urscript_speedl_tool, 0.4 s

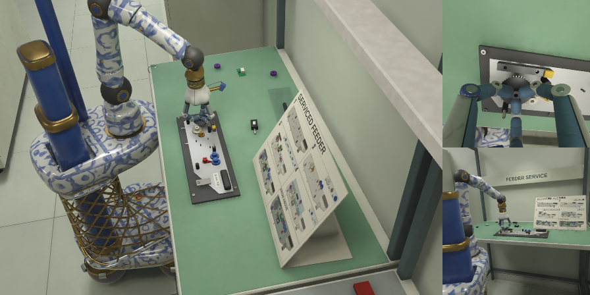R -141 1061 1324, 1 100 -1, -20 -1 -98, 10, tips 0 -14 131, 11 7 131, -11 6 131. Base. Camera 1093, -4 67 74, 100 7 0

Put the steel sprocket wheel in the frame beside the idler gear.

speedl(in_tool([-0.001, 0.000, 0.022, 0.00, 0.00, 0.00]), a=5)
rq_move(255)
set_thumb([0.000, 0.000, 0.000])
set_index([0.000, 0.000, 0.000])
set_middle([0.000, 0.000, 0.000])
set_base([0.000, 0.000, 0.000])
